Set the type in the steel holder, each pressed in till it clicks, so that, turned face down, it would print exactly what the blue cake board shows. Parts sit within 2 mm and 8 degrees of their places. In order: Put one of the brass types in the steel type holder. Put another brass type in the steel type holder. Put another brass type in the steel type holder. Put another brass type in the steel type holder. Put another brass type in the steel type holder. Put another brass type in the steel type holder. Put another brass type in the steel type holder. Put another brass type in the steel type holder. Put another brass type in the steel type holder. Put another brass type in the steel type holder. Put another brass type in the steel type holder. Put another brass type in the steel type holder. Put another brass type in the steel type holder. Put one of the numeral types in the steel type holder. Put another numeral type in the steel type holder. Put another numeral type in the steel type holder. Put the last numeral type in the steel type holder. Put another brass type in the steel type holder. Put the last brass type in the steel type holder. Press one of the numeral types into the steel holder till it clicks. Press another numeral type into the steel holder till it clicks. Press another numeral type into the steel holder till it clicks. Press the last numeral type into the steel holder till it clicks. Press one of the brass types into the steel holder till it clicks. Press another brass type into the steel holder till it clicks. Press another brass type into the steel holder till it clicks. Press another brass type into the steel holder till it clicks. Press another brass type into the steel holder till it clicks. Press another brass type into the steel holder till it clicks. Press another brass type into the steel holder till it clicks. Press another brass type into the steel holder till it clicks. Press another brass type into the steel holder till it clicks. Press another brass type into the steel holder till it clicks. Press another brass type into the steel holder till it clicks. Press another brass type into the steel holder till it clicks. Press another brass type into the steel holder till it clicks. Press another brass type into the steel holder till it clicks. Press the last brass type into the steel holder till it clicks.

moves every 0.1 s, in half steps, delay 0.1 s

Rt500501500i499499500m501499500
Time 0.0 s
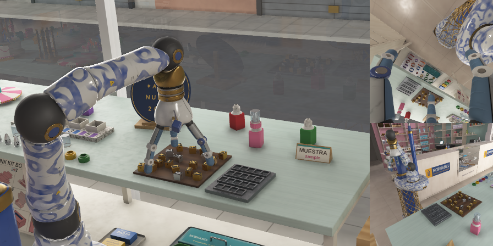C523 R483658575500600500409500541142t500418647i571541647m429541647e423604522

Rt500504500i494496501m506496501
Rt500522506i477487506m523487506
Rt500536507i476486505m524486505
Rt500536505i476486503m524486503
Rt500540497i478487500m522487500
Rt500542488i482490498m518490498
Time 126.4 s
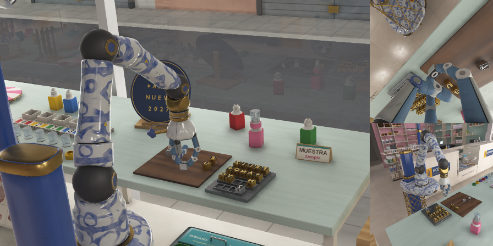C523 R487712674500600501514499599028t500528603i518509647m483507647e440602628

R607500437499388499500
R608500435500386500500
R603502438501392499500
R592504445501404499500
R567504460500428497500
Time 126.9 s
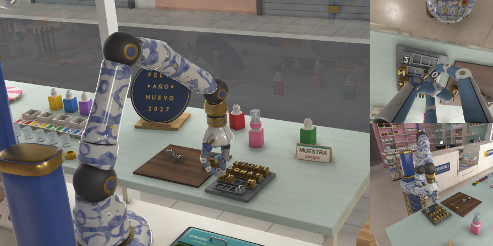C523 R514713658499600500426499568028t500528603i518509647m483507647e456605625

R541504475500456497500
R518502489500478497500
hold
R500498500
Re496502507
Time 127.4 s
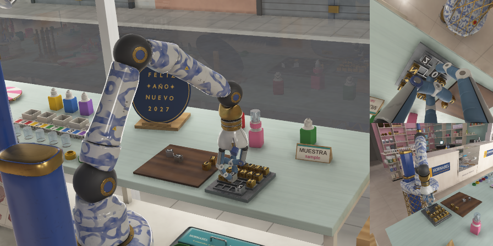C523 R520713654500600500414500551028t500528603i518509647m483507647e459606624

hold
hold
R503522500504496504500
R503542500506492505500
R503542500504494504500
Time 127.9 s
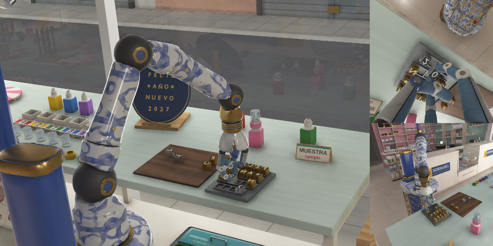C523 R520718654498600502413497548028t500528603i518509647m483507647e461608626

R500528500
R499518499
R499512499
R499508501i496499500m501503500
Ri493499500m502505501
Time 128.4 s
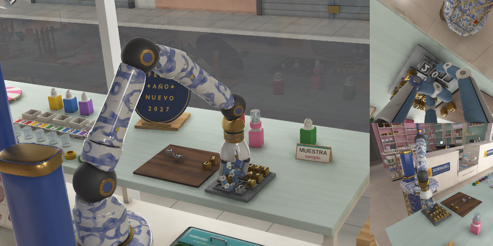C523 R520722654498600503412496547029t500528603i519509647m483507646e464609627

Ri489499500m504507501
Ri485499498m506508500
Ri494501499m503508500
Ri498503498m502506499
Ri502504497m501504498
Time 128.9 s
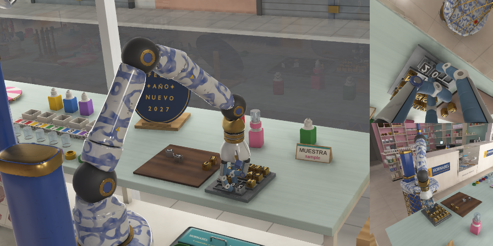C523 R520722654498600503412497547032t500528603i519510649m482513648e464609627

Ri506505498m500500498
Ri506504497m499495498
Ri506502499m498491499
Ri501499501m499496501
Ri498499502m500501501
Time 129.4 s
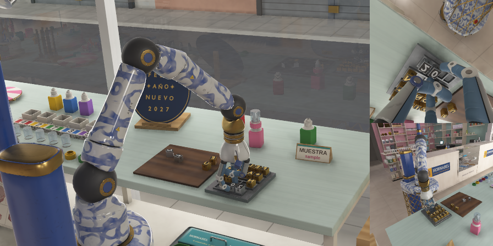C523 R520723655498600503412497547036t500528603i526514646m480507646e464609627

Ri497499501m500504501
hold
Rm500502500
hold
hold
R500488500
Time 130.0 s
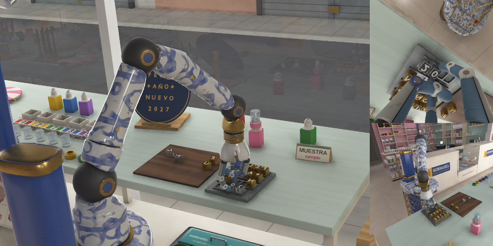C523 R520722654498600503412497547035t500528603i523513647m481511647e464609627

R500476500
R495470506499502501500
R488472516499508501500
R470478540500518500500
R453486565500530500500
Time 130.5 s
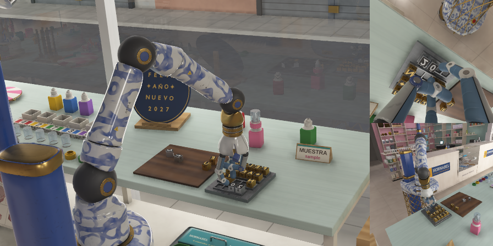C523 R518717657497600503414496551035t500528603i523513647m481511647e459607627

R436494588499540499500
R427500604497546500500
R419500610497548500500
R419500610500548500500
R419500610500550500500e456518552
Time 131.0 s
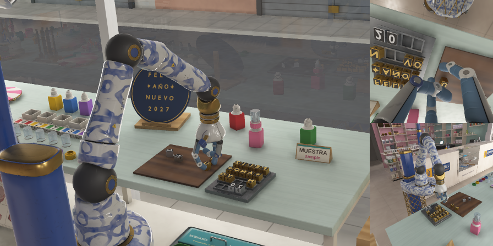C523 R500715682499600502439498580035t500528603i523513647m481511647e449608637

R420500608499550501500e457524558
R420500611499550501500
R422502610500548500500
R425506602500546500500
R433508588500542500500
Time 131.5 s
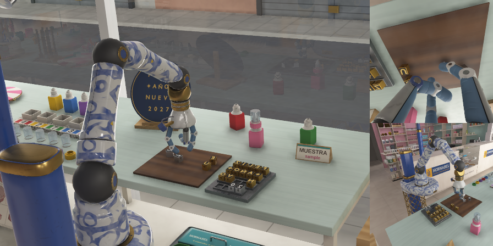C523 R479716711500600500480500598035t500528603i523513647m481511647e439617653

R450510565500530500500
R469510542501518501500
R488506519501510501500
R498502506
hold
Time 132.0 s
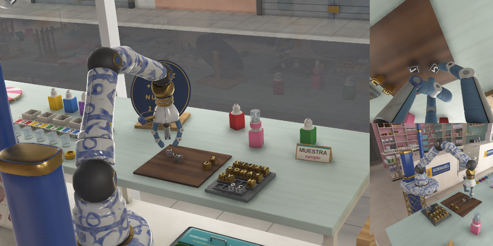C523 R470718724500600500501500600035t500528603i523513647m481511647e435622659

hold
hold
hold
R501512496
R502524494
R501526496
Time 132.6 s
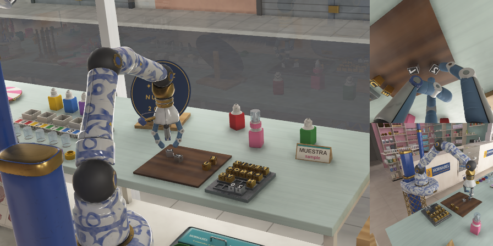C523 R470720723500600500500500600035t500528603i523513647m481511647e435623659

R500522497
hold
R500504500
hold
hold
Ri492496500m504498500
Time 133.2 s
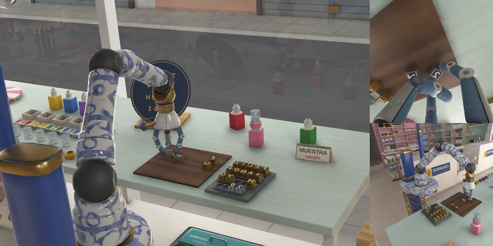C523 R470723723500600500500500600035t500528603i523513647m481511647e436624660

hold
hold
Ri492495498m505498499
Ri489494496m508497498
Ri486494494m511496497
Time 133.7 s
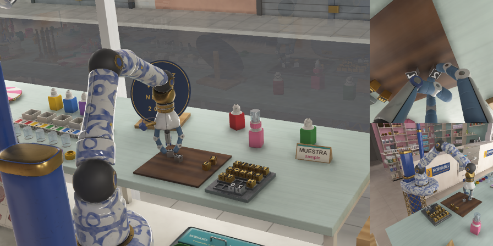C523 R470723723500600500500500600029t500528603i518508648m482509648e436624660

Ri484496493m514496495
Ri483498491m516497493
Ri482500491m519497491
hold
hold
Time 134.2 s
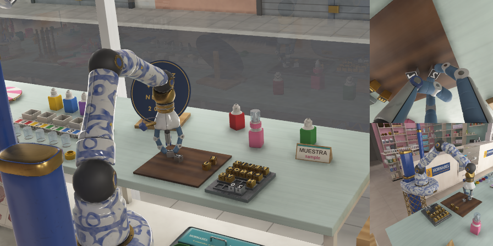C523 R470723723500600500500500600028t500528603i517507646m483508647e436624660

R500482500
R501462499500502500500
R502452494500506500500
R508454488500512500500
R522466469500532500500e492480479
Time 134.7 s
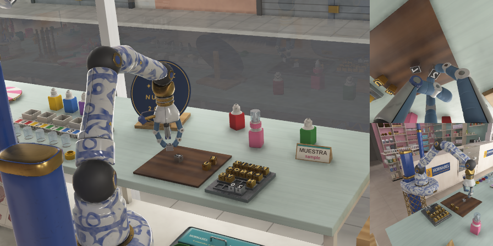C523 R471715722500600500505500600028t500528603i517507646m483508647e435620657

R538478445500556500500
R550490422499580501500
R562494406499598501500
R568498400499606499500
R568498400499606499500
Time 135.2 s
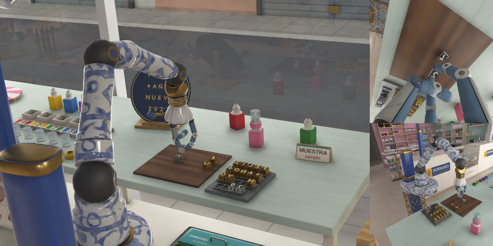C523 R485712701500600501571500570028t500528603i517508646m483508647e435613648

R569500398497606500500e503486481
R569498398499604501500e505492488
R569498398499606499500
R566500401499604499500
R564502407499598499500
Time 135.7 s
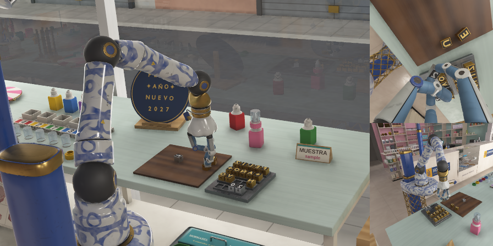C523 R501712677500600501600500490028t500528603i517508646m483508647e437611645

R557502414499588499500
R543504436499566499500
R526504462499540499500
R513502482497518500500
R502500494500506500500
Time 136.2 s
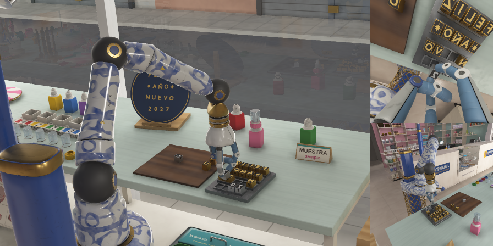C523 R512713660500600500575500434028t500528603i517508646m483508647e442612646

hold
hold
R500520500492492501500
R497538500489488501500
R497540500492490501500
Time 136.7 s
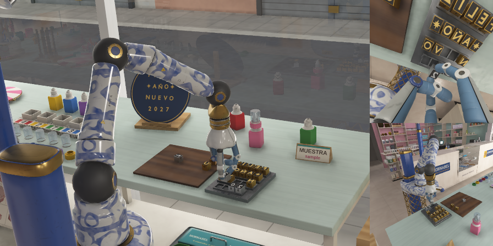C523 R512717660500600496578498437028t500528603i517508646m483508647e443614648

R499526499
R500518500
R500514500
hold
R500500500
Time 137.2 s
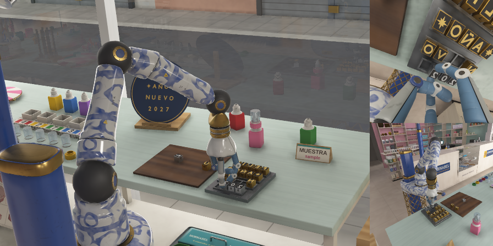C523 R511722659500600494579497439028t500528603i517508646m483508647e444616651

hold
hold
Ri504502500m494503500
Ri507504500m490506500
Ri509505500m488507500
Ri505503500m493504500
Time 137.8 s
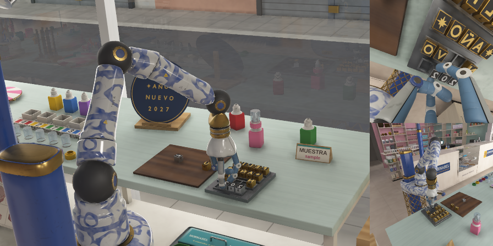C523 R511722660500600495579497439033t500528603i520509646m478510647e444616651

Ri499500500m501501500
Ri496499501m505499500
hold
Ri497500500
hold
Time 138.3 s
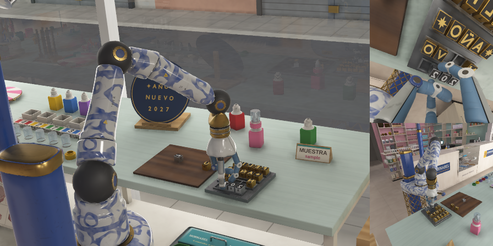C523 R511722660500600495579497439037t500528603i521511647m476513647e444616651

hold
R500488500
R499476501e490494496
R495468506500494500500e484492494
R487472518500486500500
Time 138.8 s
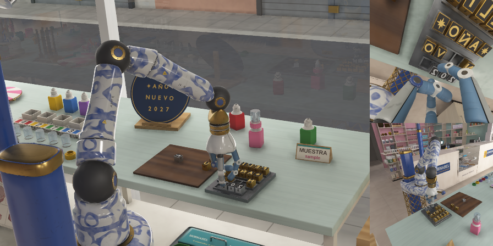C523 R511718660500600495580497440036t500528603i520512647m477513647e442615650

R467480546501466501500
R448486577501444501500
R430494603503424500500
R420498621504410501500
R414500627503406503500
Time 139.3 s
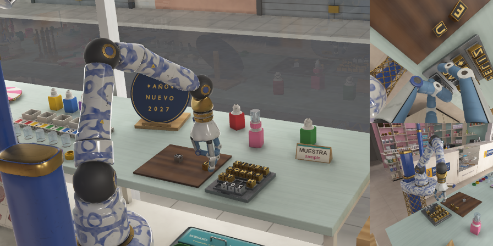C523 R497715682502600497600498491036t500528603i520512647m477513647e434613648

R414502624503406503500
R418506620504410504500
R426512608503420505500
R447516578502442504500e495526530
R468514549503462503500e496520523
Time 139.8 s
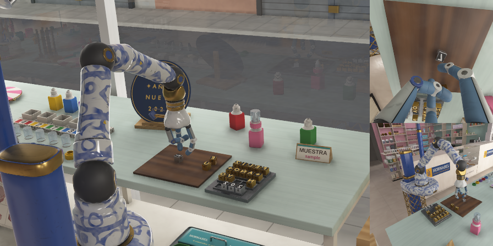C523 R478716709501600499582500558036t500528603i520512647m477513647e432617653

R486508522503482503500
hold
R500500500
R500498500500500500500
hold
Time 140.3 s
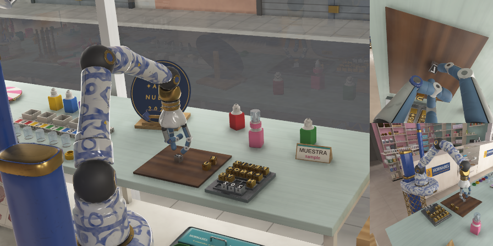C523 R475718713500600500574500567036t500528603i520512647m477513647e431620656

R500502500
R500514497
R498524496500502500500
R500526497
R499520499
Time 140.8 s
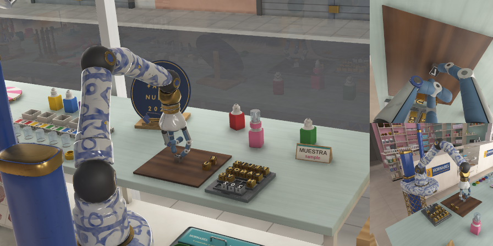C523 R475721713500600500575500567036t500528603i520512647m477513647e431620657

R500512500
hold
hold
hold
Ri495497500m508496500
hold
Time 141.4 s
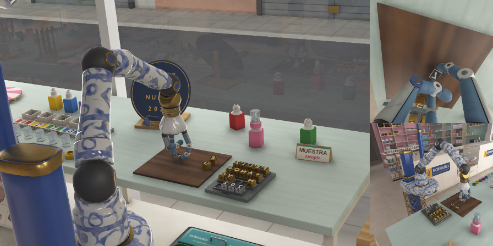C523 R475723713500600500575500567034t500528603i519511647m478512647e431621658

Rm507496499
Ri495497499m508496498
Ri492497498m511495496
Ri489497497m514495495
Ri487497495m516495493
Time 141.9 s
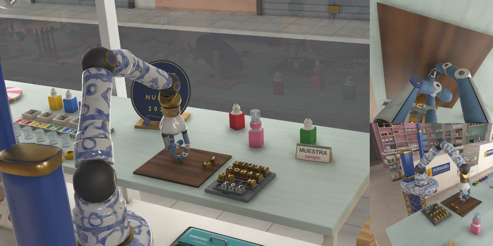C523 R475723713500600500575500567029t500528603i518508648m482508648e431621658

Ri485498494m518497492
Ri482498492m519498491
hold
hold
hold
R500482500
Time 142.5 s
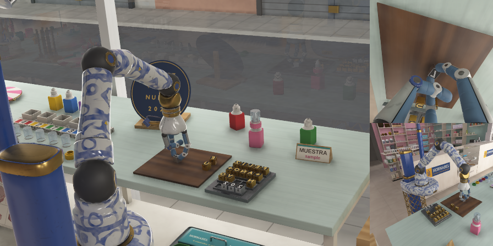C523 R475723713500600500575500567028t500528603i518508648m484507647e431621658

R501464499
R502454494501496499500
R508454488500488500500
R522464469500466500500
R539478447500444500500
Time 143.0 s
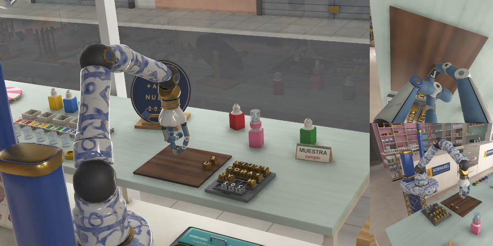C523 R476714711500600500570500571028t500528603i518508648m484507647e432616652

R553488422500422500500
R562494408500406500500
R566498401500396500500
R568500400500394500500
R568500400499394499500
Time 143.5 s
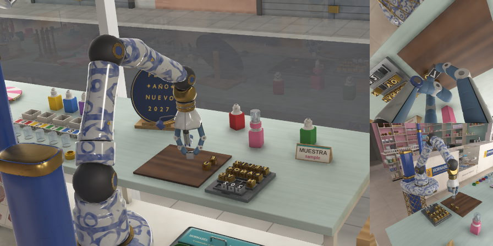C523 R491712689500600501498499600028t500528603i518508648m484507647e444607638

R566498401499396499500e533484457
R562500406499402499500
R556502416500412500500
R543504436500434500500
R526504462499458499500
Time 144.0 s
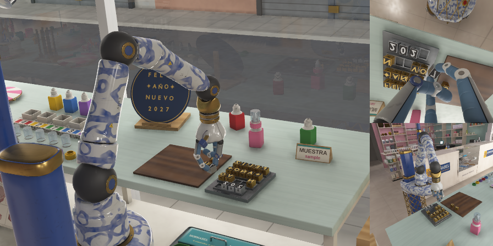C523 R507713665499600501422499563028t500528603i518508648m484507647e452604627

R512502484499480499500
hold
hold
hold
R500520500496498502500
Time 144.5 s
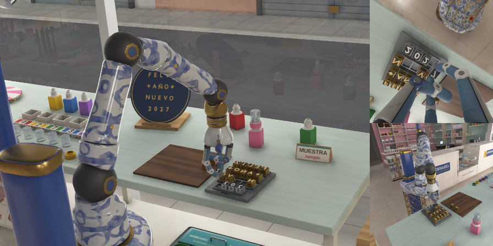C523 R509713661500600500415500552028t500528603i518508648m484507647e453604627

R501538499493498505500
R503538500496498504500
R501526499
R500518497
R500512500
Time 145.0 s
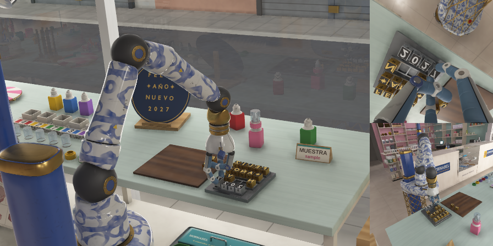C523 R510721661497600497414499551028t500528603i518508648m484507647e457608631

hold
R500502500
hold
hold
Ri506503500m496502500
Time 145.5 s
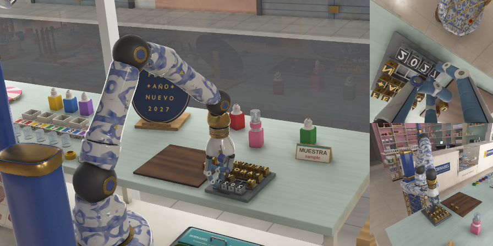C523 R510722661497600497414499551028t500528603i518508648m484507647e458608631

Ri510506500m493504500
Ri512507499m491505500
Ri508505500m491505500
Ri499500500m492504501
Ri495497501m494503503
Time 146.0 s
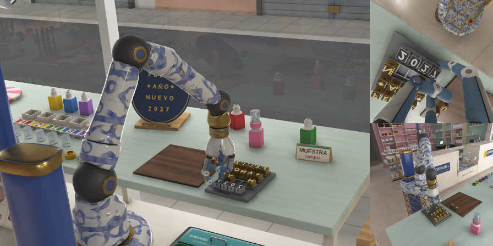C523 R510722661497600497414499551040t500528603i529515647m479510645e458608631

Ri494496501m498501504
Rm502498503
Ri498499500m504497503
Rm504497502
Rm502498500
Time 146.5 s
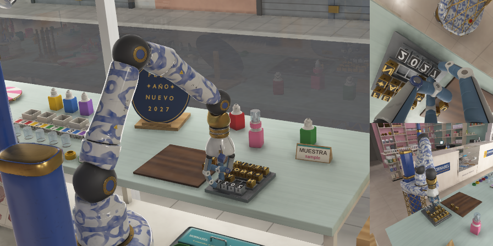C523 R510722661497600497414499551034t500528603i523511648m481508649e458608631

Rm501499497
R500498500m494503498
R500486500m490506498
R500476500500502500500m496503499
R499470501500506500500i500500499m501501499
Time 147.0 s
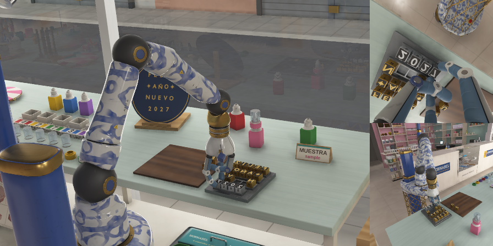C523 R510721661497600497414499551036t500528603i523511648m478509647e457608631

R499470507500514500500i500501499m504500500
R500478518500536500500i500502499
R496488531500558500500
R494496543500578500500
R493498547500592500500e484514536
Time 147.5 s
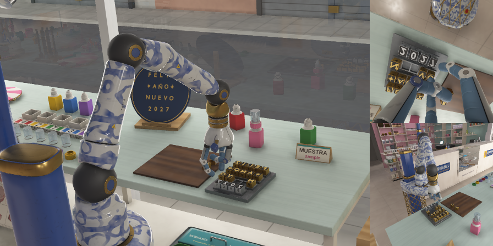C523 R509715666497600498435499576035t500528603i523513647m480511647e454607632

R493500550501598499500m500501500
R493500553500600497500
R493500553499600499500
R493500553500598500500
R493500553500598500500
